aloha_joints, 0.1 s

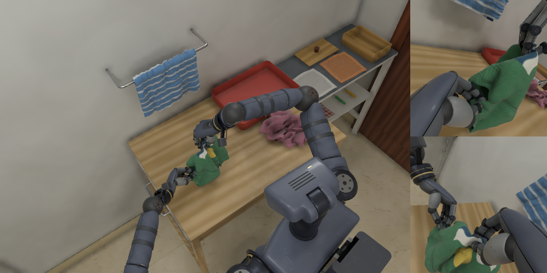R joints 110 33 -79 104 88 -78 41, 507 -34 1058, 0 0 -100, 83 56 0, 0, tips 17 46 122, 22 59 126, 4 56 124, -13 52 121, -28 53 109. L joints 79 55 -85 107 128 -29 23, 500 47 938, -36 -81 -46, -91 41 0, 0, tips 14 -53 118, 23 -59 126, 4 -58 126, -13 -52 122, -28 -53 109. Torso joints 560. Base. Camera -59 385 2099, 47 -35 -81, -68 -73 -8
[1.387, 0.966, -1.477, 1.874, 2.241, -0.514, 0.405, 0.00, 0.014, -0.053, 0.118, 0.023, -0.059, 0.126, 0.004, -0.058, 0.126, -0.013, -0.052, 0.122, -0.028, -0.053, 0.109, 1.918, 0.575, -1.386, 1.821, 1.536, -1.355, 0.717, 0.00, 0.017, 0.046, 0.122, 0.022, 0.059, 0.126, 0.004, 0.056, 0.124, -0.013, 0.052, 0.121, -0.028, 0.053, 0.109, 0.560, 0.000, 0.000, 0.000]

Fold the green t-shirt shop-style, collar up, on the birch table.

[1.392, 0.974, -1.472, 1.871, 2.243, -0.521, 0.410, 0.00, 0.020, -0.077, 0.103, 0.019, -0.033, 0.113, 0.005, -0.046, 0.119, -0.013, -0.051, 0.122, -0.028, -0.053, 0.109, 1.925, 0.576, -1.392, 1.831, 1.523, -1.366, 0.759, 0.00, 0.021, 0.079, 0.100, 0.020, 0.034, 0.114, 0.005, 0.046, 0.119, -0.013, 0.051, 0.121, -0.028, 0.053, 0.109, 0.560, 0.000, 0.000, 0.000]
